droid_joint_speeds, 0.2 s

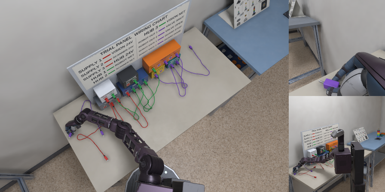R joints 43 37 -20 49 84 -56 -5, 622 -296 11, 7 65 -75, 100 -10 0, 4, tips 13 27 104, 13 50 105, 5 37 56, -9 34 50, -18 34 46. Torso joints 660. Base. Camera 85 -105 1322, 7 -38 -92, -99 -16 -1

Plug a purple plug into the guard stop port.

[0.00, 0.06, -0.01, 0.14, -0.03, -0.05, 0.15, 1.00, -0.001, 0.010, -0.001, 0.002, -0.016, -0.001, 0.000, 0.000, 0.000, 0.000, 0.000, 0.000, -0.002, 0.000, -0.006, 0.000, 0.000, 0.000, 0.00]
